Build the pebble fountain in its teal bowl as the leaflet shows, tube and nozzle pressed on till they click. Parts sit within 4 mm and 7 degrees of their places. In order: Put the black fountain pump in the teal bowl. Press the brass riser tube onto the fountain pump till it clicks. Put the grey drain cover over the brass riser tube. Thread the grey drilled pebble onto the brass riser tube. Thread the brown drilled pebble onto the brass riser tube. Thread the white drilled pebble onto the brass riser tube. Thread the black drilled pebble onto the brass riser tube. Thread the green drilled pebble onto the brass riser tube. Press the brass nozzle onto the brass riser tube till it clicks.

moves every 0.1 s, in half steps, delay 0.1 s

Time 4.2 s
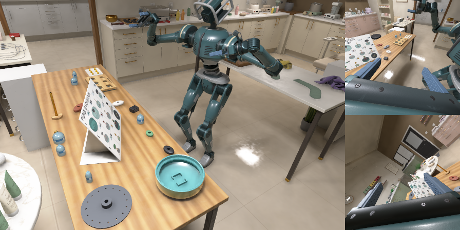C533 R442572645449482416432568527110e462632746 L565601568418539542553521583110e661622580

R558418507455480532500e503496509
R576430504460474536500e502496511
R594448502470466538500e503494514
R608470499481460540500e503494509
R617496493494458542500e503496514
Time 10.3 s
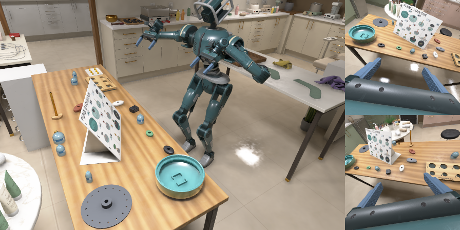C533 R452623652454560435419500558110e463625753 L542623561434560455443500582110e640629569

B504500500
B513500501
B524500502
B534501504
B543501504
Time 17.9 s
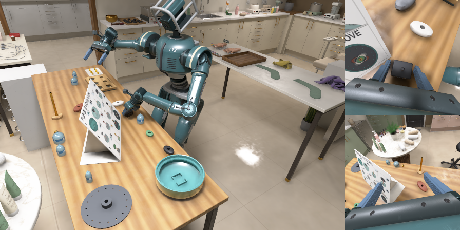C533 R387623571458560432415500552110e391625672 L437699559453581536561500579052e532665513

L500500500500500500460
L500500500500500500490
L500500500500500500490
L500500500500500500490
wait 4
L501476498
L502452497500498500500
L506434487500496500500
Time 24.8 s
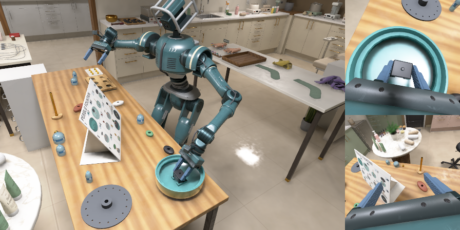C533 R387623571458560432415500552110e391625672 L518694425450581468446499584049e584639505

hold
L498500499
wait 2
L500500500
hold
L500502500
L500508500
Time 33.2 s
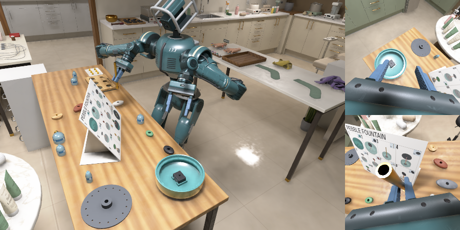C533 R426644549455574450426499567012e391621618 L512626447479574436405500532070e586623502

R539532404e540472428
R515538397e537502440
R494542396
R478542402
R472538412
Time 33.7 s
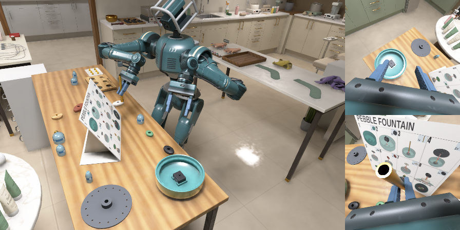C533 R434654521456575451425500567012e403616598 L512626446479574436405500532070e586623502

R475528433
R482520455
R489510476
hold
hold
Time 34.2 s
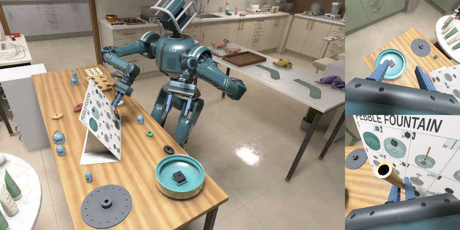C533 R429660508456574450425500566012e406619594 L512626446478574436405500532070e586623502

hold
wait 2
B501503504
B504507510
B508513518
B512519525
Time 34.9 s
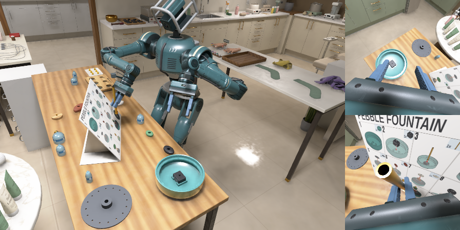C533 R432660505457574449424501565012e408619588 L516626445480574436405500530070e590623501

B515524532
B517528538
B519532542
B520535546
B521537549
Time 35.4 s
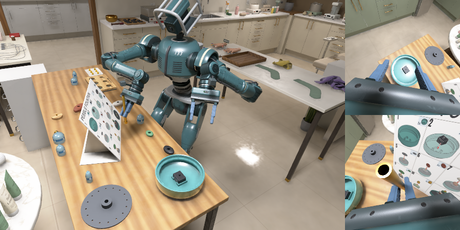C533 R453660479464575444416501554012e419619557 L544626431488574434402500517070e611623496

B522538551
B523538552
B522538552
B521537550
B520535546
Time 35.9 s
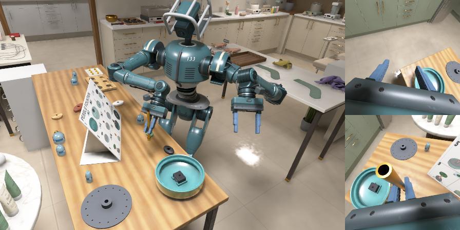C533 R488660448475575438407500538012e440619518 L587626417501574433400500499070e641623495

B519532543
B517528538
B515524533
B512519526
B509514519
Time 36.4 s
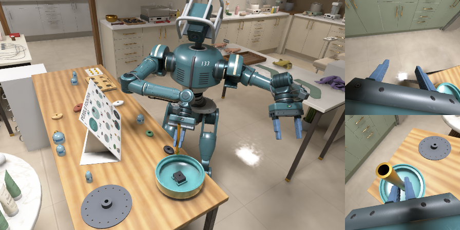C533 R519660429484575435403500524012e460619493 L621626413510574434401500484070e662623497

B505508512
hold
hold
hold
hold
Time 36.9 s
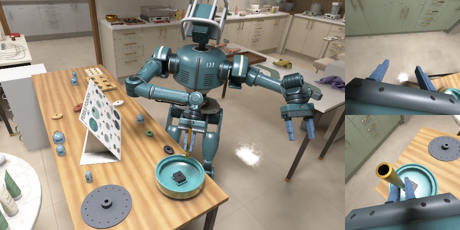C533 R525660426486574435402501521012e463619490 L628626413512574434402500481070e665623498

hold
R500500500
hold
hold
R502520501
R504540501
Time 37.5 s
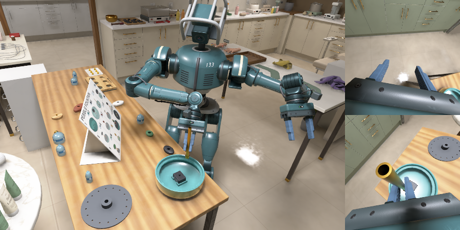C533 R525661426486575435402500521012e463620490 L628626413512574434402500481070e665623498

R506546502
R504534501499498502500
R503520502
R502506501
hold
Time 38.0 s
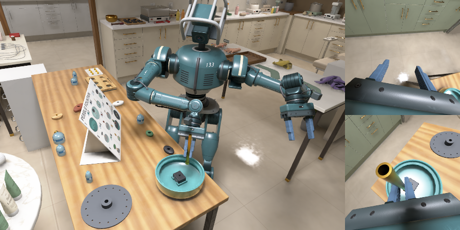C533 R526669426486574434402500520012e464624490 L628626413512574434402500481070e665623498

R500500500
R498502499
R492510495
R482520491
R474532488
R468538486
R472538489
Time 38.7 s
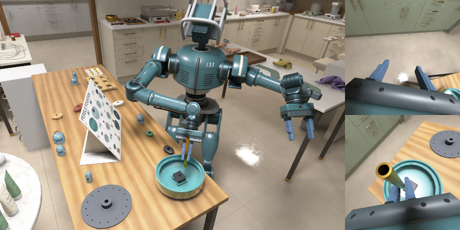C533 R523673425486574435402500520012e462626491 L628626413512574434402500481070e665623498

R479532491
R489524495
R497518498
R498514499
R500512500
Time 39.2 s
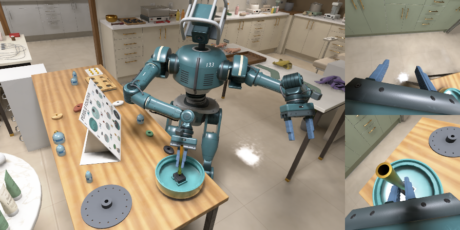C533 R518681423486574434402500520012e460630493 L628626413512574434402500481070e665623498

R500510500
R502510501
hold
hold
hold
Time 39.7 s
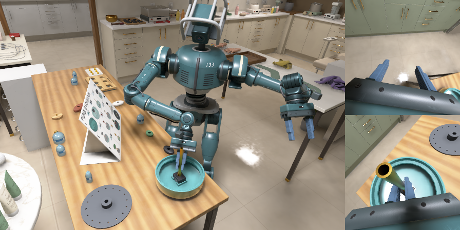C533 R518684423486574434402500520012e460631493 L628626413512574434402500481070e665623498

R500504500
R500510500
R500514500
R500518500
R500524500
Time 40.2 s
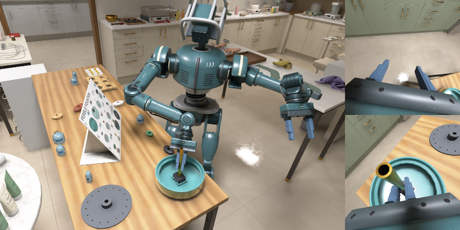C533 R518684423486574434402500520012e460632493 L628626413512574434402500481070e665623498

R500530500501500498500
hold
hold
hold
R498520499
R498512499
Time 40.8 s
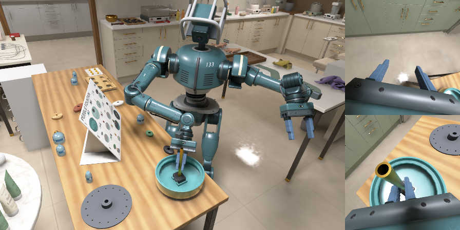C533 R519684423486573433402500520012e460632493 L628626414512574434402500481070e665623498

R498504499
R500496500
R500494500
hold
hold
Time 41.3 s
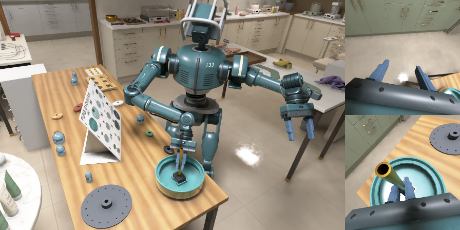C533 R519684423487574434402500520012e460632493 L628626413512574434402500481070e665623498

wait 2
R499502502
R500504500
hold
R500500500500500500523
hold
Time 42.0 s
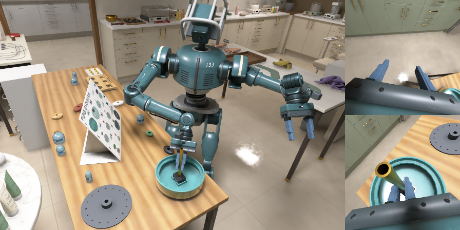C533 R519684423487574434402500520012e460632493 L628626413512574434402500481070e665623498

hold
hold
hold
hold
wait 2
R504488519
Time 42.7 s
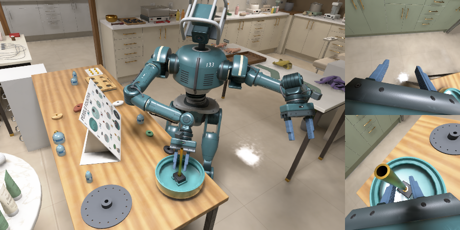C533 R518684423487574434402501520035e460632493 L628626413512574434402500481070e665623498

R507476540e487482501
R508464560
R506462575502500501531
R495472588
R476484587
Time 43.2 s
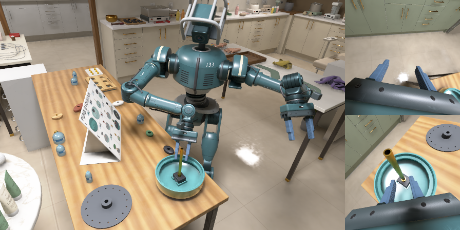C533 R520677434487574434402500520039e456628494 L628626413512574434402500481070e665623498

R443494561
R413500527
R396502491e418484556
R394500469e428480555
R398500452e440482551
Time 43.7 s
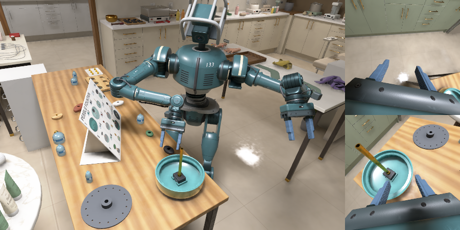C533 R501675445487574434402500520066e436625507 L628626413512574434402500481070e665623498

R401502447e453488546
R404504442e467490536
R407508437e474492528
R412516433499500502500
R417522429
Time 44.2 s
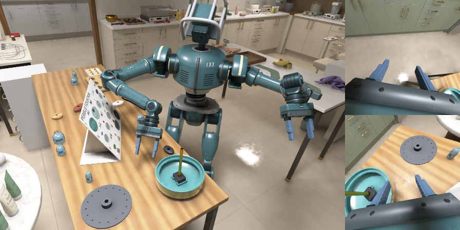C533 R476677430487575435402500520066e427623515 L628626413512574434402500481070e665623498

R422528425
R427532421
R436540419
R443544419
R449546421e549518455
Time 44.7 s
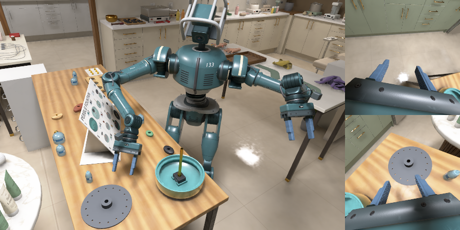C533 R456685410486575435402500520066e432628510 L628626413512574434402500481070e665623498

R457546427
R471536443
R482526462
R493514481
hold
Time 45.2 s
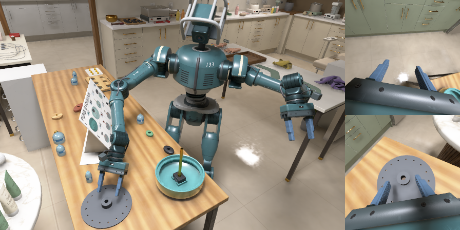C533 R447694395486574435402500520066e443631502 L628626413512574434402500481070e665623498

hold
hold
R498508492500502500500
R497518483
R499530480
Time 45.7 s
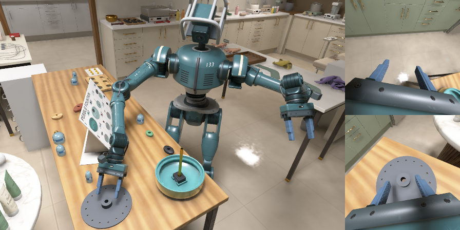C533 R446696393486574435402500521066e447633500 L628626413512574434402500481070e665623498

R498536482
R499532487
R499524494
R498512499
hold
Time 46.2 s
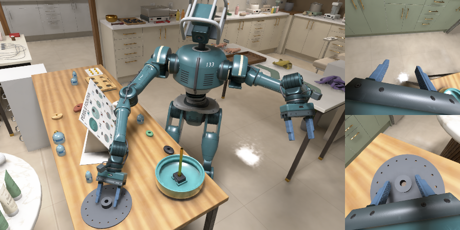C533 R446703390486574435402500521066e454637497 L628626413512574434402500481070e665623498

R500502500
R500502500501500498460
R500502500501500498460
R500502500500500500460
R502502501500500500460
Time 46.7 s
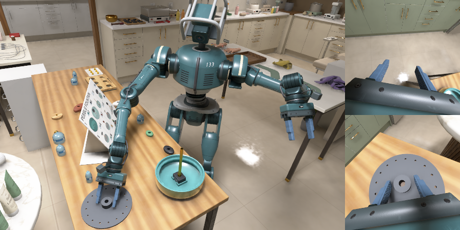C533 R446703390486574435402500521051e455638497 L628626413512574434402500481070e665623498

R502502501500500500460
R499502502500500500490
R500502500500500500490
R498502499500500500490
hold
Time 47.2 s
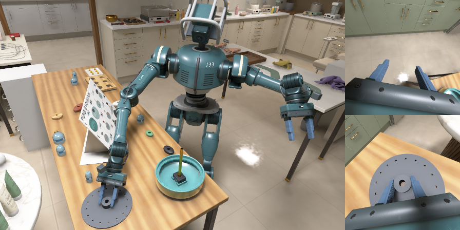C533 R446703390486574435402500521041e455638497 L628626413512574434402500481070e665623498

hold
hold
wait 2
R500478500
R503454502
R512428503498496499500
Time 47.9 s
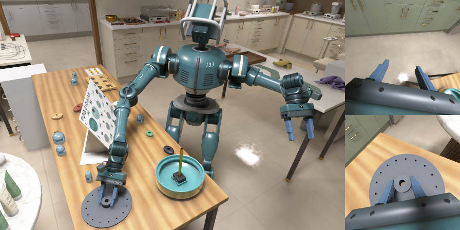C533 R446699390486574435402500521041e451635498 L628626413512574434402500481070e665623498

R525418509500490500500
R541410517500482500500
R556408525500476500500
R563404527498474499500
R565404528498474499500
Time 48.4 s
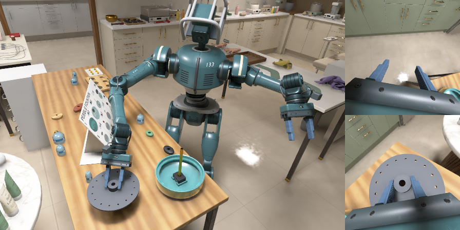C533 R456679394495574433400500507041e441626502 L628626413512574434402500481070e665623498

R567406529500472500500
R568408531500472500500e482452510
R576414533500470500500
R583422538500466500500
R591434540500462500500
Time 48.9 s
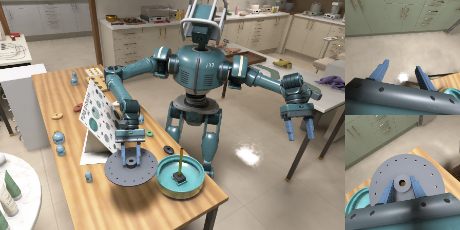C533 R474656403512574434402500482041e435615506 L628626413512574434402500481070e664624497

R592448542500462500500
R594466543500462500500
R596478544498462499500
R595494545498462499500
R592506546501462498500
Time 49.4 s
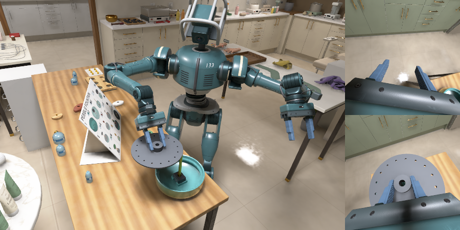C533 R501646415536574443415499447041e436612506 L628626413512574434402500481070e664624497

R587516545501462498500
R581518541500466500500
R563516532500474500500
R542510520500484500500
R519506510500492500500
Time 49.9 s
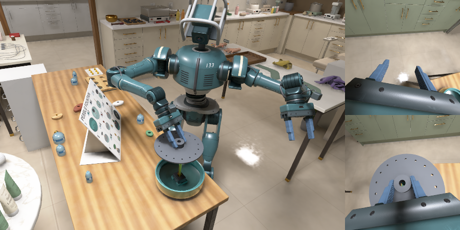C533 R519650424549574455433500426041e439615503 L628626413512574434402500481070e664624497

hold
hold
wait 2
R502508501498500499500
R506516502
R504522501
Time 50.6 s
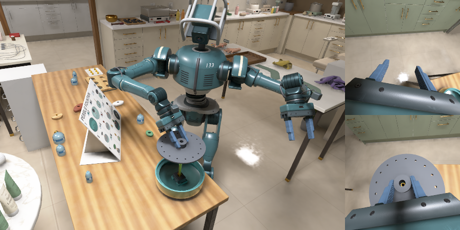C533 R520652425550574455433500425041e439616502 L628626413512574434402500481070e664624497

R503522499499500502500
R500532500
R500542500e499512502
R500560500
R498572499
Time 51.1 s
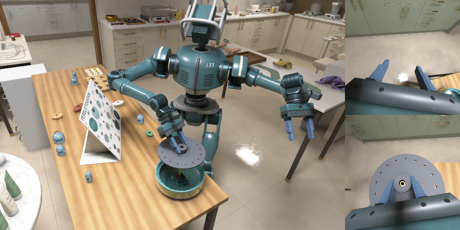C533 R521661425550574455433499425041e440620502 L628626413512574434402500481070e665623498

R500582500
R500578500
R500572500
R500562500
R500544500
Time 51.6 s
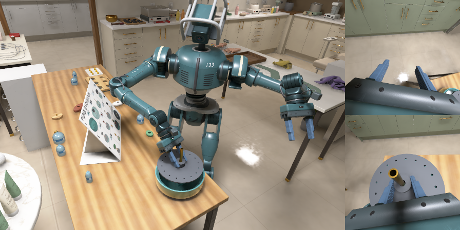C533 R521681425550574455434499425041e441630503 L628626413512574434402500481070e665624498

R500528500
R498514499
hold
hold
hold
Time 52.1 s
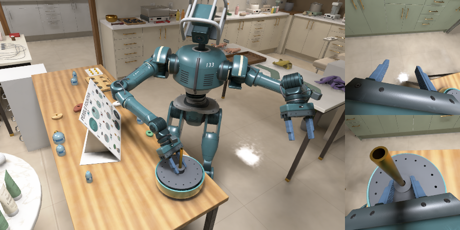C533 R521686425550574455434499425041e442632503 L628626413512574434402500481070e665624498

R502498501
R502498504
hold
R501500503
R500502500
R500506500
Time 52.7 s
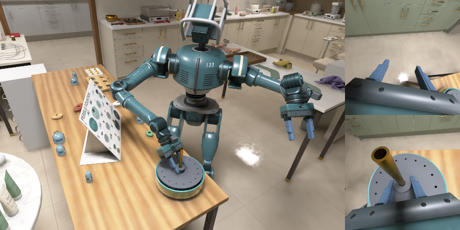C533 R521686425550574455434499425041e442632503 L628626413512574434402500481070e665624498

R500510500
R501510503
R501510503
R500510500
R500510500
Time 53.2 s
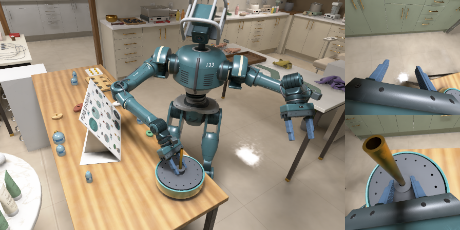C533 R521689426550574455434499425041e442633503 L628626413512574434402500481070e665624498

R500508500
R500504500
hold
R500502500500500500517
hold
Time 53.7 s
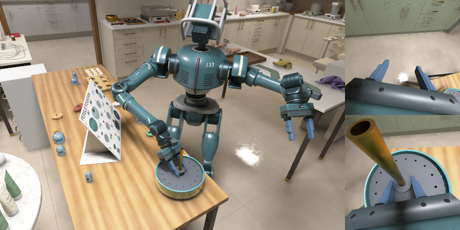C533 R521690426550574455434500425041e443634503 L628626413512574434402500481070e665624498

hold
hold
hold
hold
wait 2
R485484512
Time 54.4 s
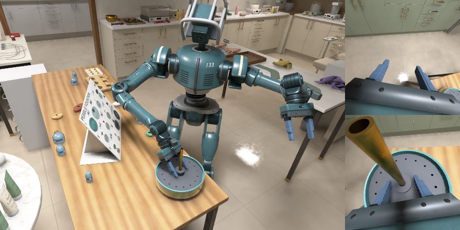C533 R521691426550574455434500425058e443634503 L628626413512574434402500481070e665624498

R472466525
R462444532e454464530
R462430532500498500524e453454531
R470412524500494500500
R480400513500490500500
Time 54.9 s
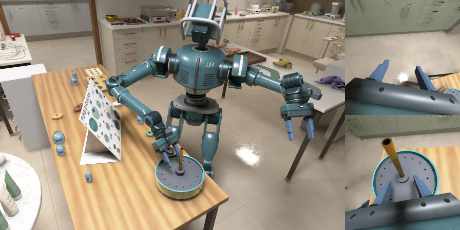C533 R513678432550574455434500425058e432625510 L628626413512574434402500481070e665624498

R487390506500490500500
R491386503502490501500
R491384503502490501500
R490386501500488500500
R490392501500488500500
